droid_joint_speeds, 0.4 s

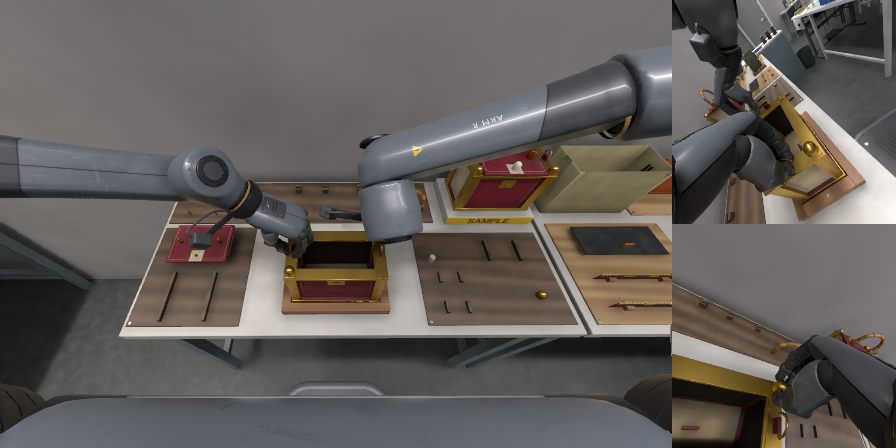R joints 99 57 -102 126 -123 78 -62, 438 -90 931, 0 0 -100, 94 -34 0, 11, tips 17 33 123, 25 62 125, 6 59 124, -13 41 58. L joints 90 79 -114 120 -49 30 112, 393 88 927, 1 0 -100, 0 100 0, 0, tips 17 -38 122, 24 -53 124, 6 -54 124, -14 -43 56. Torso joints 662. Base. Head 0 55. Camera 121 1 1406, 57 0 -82, 0 -100 0

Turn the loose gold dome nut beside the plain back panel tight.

[-0.24, -0.51, 0.25, -0.74, 0.74, 0.87, 1.28, 1.00, -0.002, -0.016, 0.006, 0.002, 0.007, 0.003, 0.000, 0.012, 0.005, 0.000, 0.003, -0.002, 0.00, 0.00, 0.00, 0.00, 0.00, 0.00, 0.00, 1.00, 0.000, 0.000, 0.000, 0.000, 0.000, 0.000, 0.000, 0.000, 0.000, 0.000, 0.000, 0.000, 0.000, 0.000, 0.000, 0.000, 0.00, 0.00]
